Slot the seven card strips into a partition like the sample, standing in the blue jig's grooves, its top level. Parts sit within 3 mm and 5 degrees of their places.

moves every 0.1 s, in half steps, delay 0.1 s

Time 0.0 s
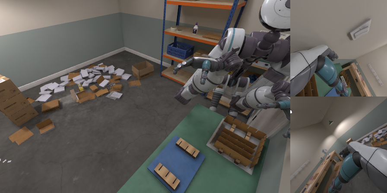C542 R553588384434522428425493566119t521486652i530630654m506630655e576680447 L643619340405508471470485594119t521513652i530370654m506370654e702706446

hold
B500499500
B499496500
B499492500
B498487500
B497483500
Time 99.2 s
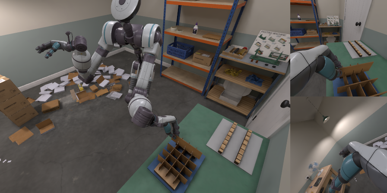C542 R326588464434522428425493566119t521486652i530630654m506630655e349680527 L541669350540585467435501424000t521452653i531435655m506433654e486675447

L503520498
L502520499e512510503
L500520500e514512505
L500514500
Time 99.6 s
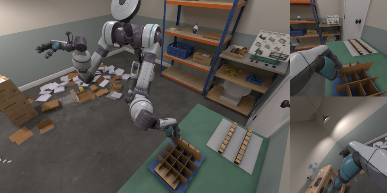C542 R326588464434522428425493566119t521486652i530630654m506630655e349680527 L542673349539586468435501424000t521452653i531435655m506433654e488676448

L500508500
Lt503483494i498512495
hold
hold
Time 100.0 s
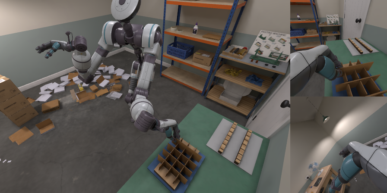C542 R326588464434522428425493566119t521486652i530630654m506630655e349680527 L542675349539586468435501424000t521452653i530435655m506433654e488676448

L500514500
L500528500
L500532500e509512509
L500522500e516512505
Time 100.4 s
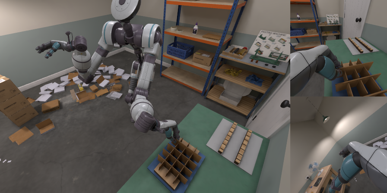C542 R326588464434522428425493566119t521486652i530630654m506630655e349680527 L542679349539586468435501424000t521452653i529435655m506433654e489678449

L500512500e512508503
hold
L500504500
hold
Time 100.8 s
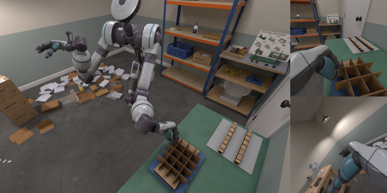C542 R326588465434522428425493566119t521486652i530630654m506630655e349680527 L542681349539586468435501424000t522452653i529435655m506433654e490679450

hold
Lt502491498i500506498m500503499
Lt499500500i500501500m500501500
Lt500501500i500499500m500499500
hold
Lt500500499i500499500m500499500
Lt500500499i500499500m500498500
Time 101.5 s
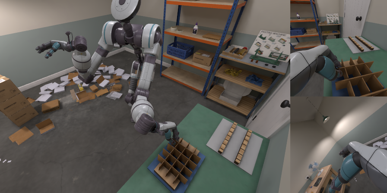C542 R326588464434522428425493566119t521486652i530630654m506630655e349680527 L541681349539586468435501424001t521455653i529433655m505432654e490679450

Lt500505500i500494500m500494500
Lt500508500i500489499m500492500
Lt500506501i500492500m500494500
Lt500502500
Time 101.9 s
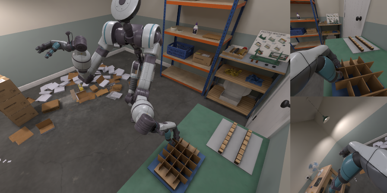C542 R326588464434522428425493566119t521486652i530630654m506630655e349680527 L542681349539586468435501424016t521461653i529424654m505425654e490679450

Lt500499500
hold
L500494500
L500482500
L500460500e487484489
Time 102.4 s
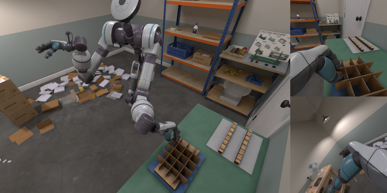C542 R326588464434522428425493566119t521486652i530630654m506630655e349680527 L542680349539586468435501424016t521460653i529424655m505424654e490679449

L500434500e474470482
L500436500e474470482
L500466500
hold
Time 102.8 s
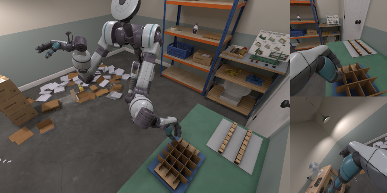C542 R326588465434522428425493566119t521486652i530630654m506630655e349680527 L542668349538586468435501424016t521460653i529424655m505424654e486674446

hold
hold
hold
L498486501500502500500t500502500i500499500m500498500
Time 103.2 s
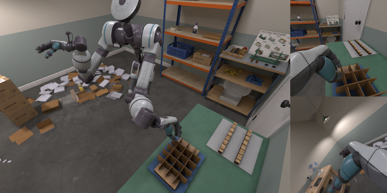C542 R326588464434522428425493566119t521486652i530630654m506630655e349680527 L542669349539586468435501424016t521460653i529424655m505424654e486674446

L503472500499506498500t500505500i500495500m500495500
L520456503498510497500t500508500i500492500m500491500
L539448506496514498500t500510500i500489500m500490500
L559450509496516498500t500511500i500489500m500489500
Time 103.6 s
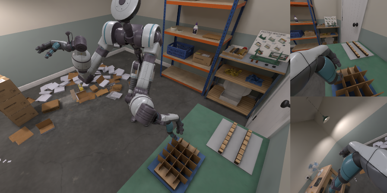C542 R326588464434522428425493566119t521486652i530630654m506630655e349680527 L545660349538585464430501429031t521468653i529416655m505416654e488674446

L571462513496516498500t500512500i500489500m500489500
L578470513495516496500t500509500i500492500m500491500
L577468511495516496500
L577466511495516496500
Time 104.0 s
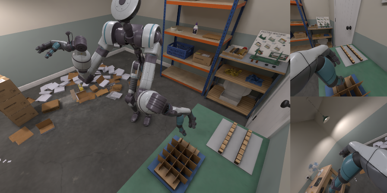C542 R326588464435522428425493566119t521486652i530630654m506630655e349680527 L561653352534584457422500438054t521479653i529405655m505404654e497677446

L577466511495516496500
L577468511495516496500
L571470510495514496500
L556476509496510498500
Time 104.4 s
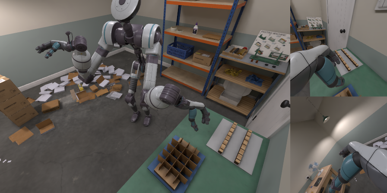C542 R326588464435522428425493566119t521486652i530630654m506630655e349680527 L577646354530582451415500447055t521480653i529404655m505404654e506679446

L536484506
L518492504499502498500
L506498501
hold
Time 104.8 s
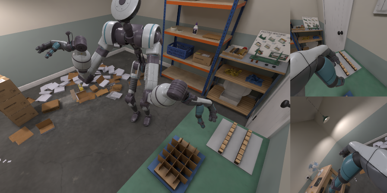C542 R326588464434522428425493566119t521486652i530630654m506630655e349680527 L582644355530581449414500450055t521480653i529404655m505404654e509679445

hold
hold
hold
hold
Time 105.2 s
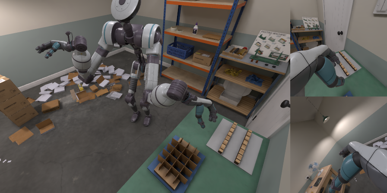C542 R326588464434522428425493566119t521486652i530630654m506630655e349680527 L582644355530581449414500449055t521480653i529404655m505404654e509679446

hold
hold
hold
hold
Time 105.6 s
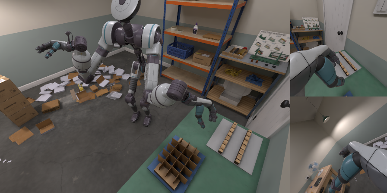C542 R326588464434522428425493566119t521486652i530630654m506630655e349680527 L582644355530581449414500449055t521480653i529404655m505404654e509679446

done
